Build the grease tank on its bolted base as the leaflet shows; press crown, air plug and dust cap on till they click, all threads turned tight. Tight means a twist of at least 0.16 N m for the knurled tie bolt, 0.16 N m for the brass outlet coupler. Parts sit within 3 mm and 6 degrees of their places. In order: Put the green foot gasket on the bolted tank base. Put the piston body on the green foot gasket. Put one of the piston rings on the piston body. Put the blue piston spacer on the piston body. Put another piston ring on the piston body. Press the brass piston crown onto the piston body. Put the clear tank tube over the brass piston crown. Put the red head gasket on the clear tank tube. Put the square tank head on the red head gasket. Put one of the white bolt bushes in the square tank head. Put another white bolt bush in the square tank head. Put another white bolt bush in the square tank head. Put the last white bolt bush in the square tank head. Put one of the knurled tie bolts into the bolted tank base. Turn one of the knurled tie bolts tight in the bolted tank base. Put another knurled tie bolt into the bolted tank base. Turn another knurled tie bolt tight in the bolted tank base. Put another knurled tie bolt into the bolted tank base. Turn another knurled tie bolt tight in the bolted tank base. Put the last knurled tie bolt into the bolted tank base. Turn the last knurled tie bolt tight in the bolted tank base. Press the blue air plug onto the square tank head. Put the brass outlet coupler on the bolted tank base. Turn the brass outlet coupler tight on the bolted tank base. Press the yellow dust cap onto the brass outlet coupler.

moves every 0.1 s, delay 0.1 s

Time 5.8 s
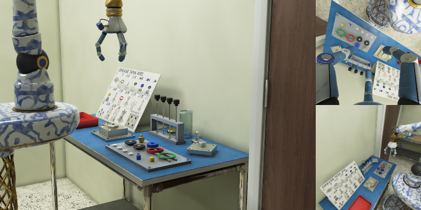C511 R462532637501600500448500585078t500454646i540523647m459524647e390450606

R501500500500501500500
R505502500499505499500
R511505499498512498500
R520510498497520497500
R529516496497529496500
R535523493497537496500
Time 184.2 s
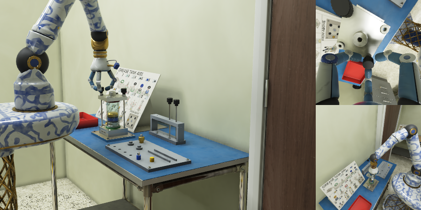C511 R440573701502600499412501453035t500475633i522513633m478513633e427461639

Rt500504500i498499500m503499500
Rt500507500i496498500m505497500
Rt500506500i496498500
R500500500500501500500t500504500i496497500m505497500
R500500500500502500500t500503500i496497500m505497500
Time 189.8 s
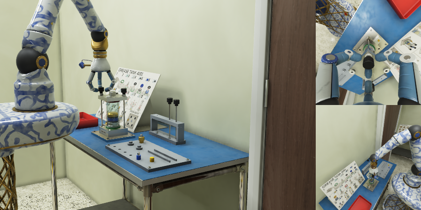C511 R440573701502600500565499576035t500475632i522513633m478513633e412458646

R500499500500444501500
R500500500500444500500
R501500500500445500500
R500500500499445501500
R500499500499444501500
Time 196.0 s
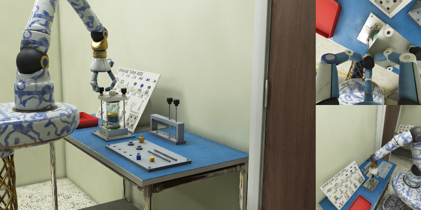C511 R440574701502600500566499425034t500475632i522512633m479513633e405458650

R500499500500444501500
R500499500500445501500
R500500499500445500500
R500500500500444501500
R501500500500445501500
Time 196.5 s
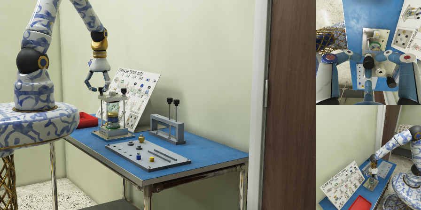C511 R440573701502600500597498523035t500475632i522513633m478513633e409458648

R501500500500445501500
R500500500499445501500
R500500500500445500500
R500499500500445500500
R500499499500445501500
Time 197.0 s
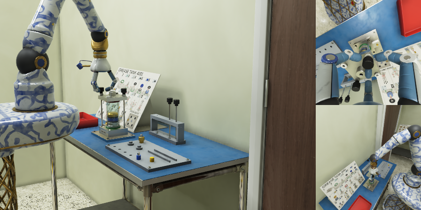C511 R440574701502600500527500596035t500475632i522513633m478513633e414458645

R500500500500444501500
R500500500500444500500
R500500500500445500500
R500500500499445501500
R500499499499445501500
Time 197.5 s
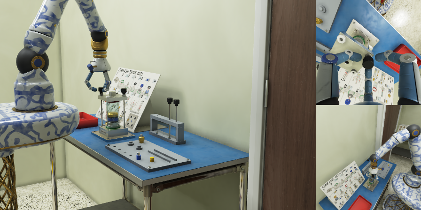C511 R440574701502600499428502569035t500475632i522513633m478513633e419459643

R500499500500444500500
R500500500500444500500
R500500500500445501500
R501499500500449501500
R500499499500469500500
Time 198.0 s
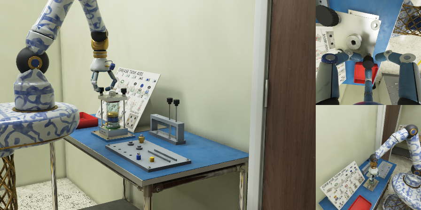C511 R440573701501600499405501470035t500475632i522513633m478513633e425460640

R500500499500490500500
R500500500
hold
Rt500503500i498498500m502499500
Rt500505500i496497500m504497500
hold
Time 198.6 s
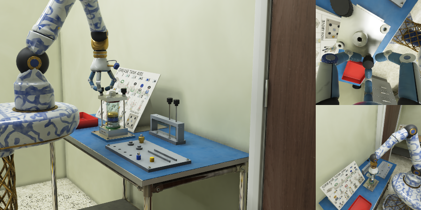C511 R440573701502600499412501453034t500475632i521513633m479513633e427461639

Rt500504500i496498500m504497500
R500500500500501500500t500503500i496498500m504498500
R500500500500502500500t500503500i496498500m505498500
R500500500500504500500t500498500i498499500m501500500
R500500500500511500500t500505496i491495494m509495494
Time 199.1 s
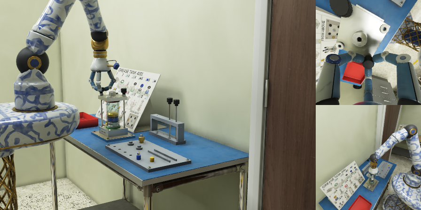C511 R440573701502600499411501455022t500481633i516509633m484509633e427461639

R500500500500521500500t500512491i483490485m517490485
R500500500500537500500t500518488i477487479m523486478
R500500500500550499500t500516489m522486480
R500499500500555499500i477489481
R500499500500556500500
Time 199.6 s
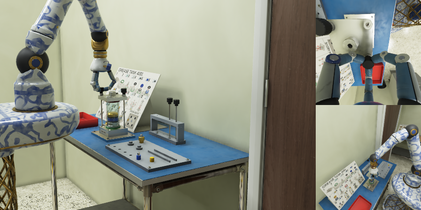C511 R440574701502600499400502509019t500482631i515508631m486510632e423460641

R500500500500556500500
R500500500500556499500
R500500500500555499500
R500500499500556499500
R500500499500556499500
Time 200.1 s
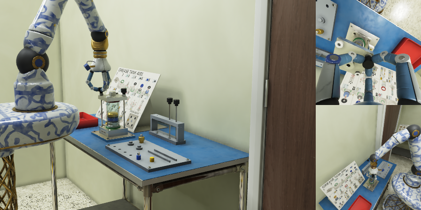C511 R440574701502600499461501592019t500482631i515508631m486510632e417458644

R500500500500556500500
R500500500500556500500
R500500500500555499500
R500500500500556499500
R500500500500556499500
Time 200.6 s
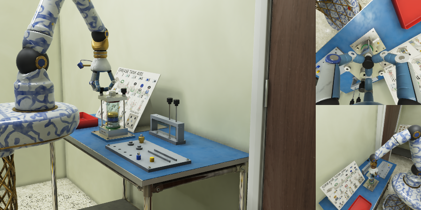C511 R440573701501600499554500584019t500482631i515508631m485510632e413458646

R499500500500556499500
R499500500500556499500
R500500500500556499500
R500500500500556499500
R499500500500556499500
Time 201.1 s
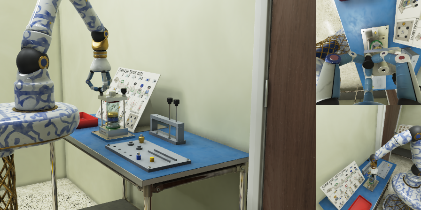C511 R440573701501600500598499480019t500482631i515508632m485510632e408458649

R499500500500556499500
R499500500500555499500
R499500500500555499500
R499500500500556499500t500515490i476490481
R499500500500552499500
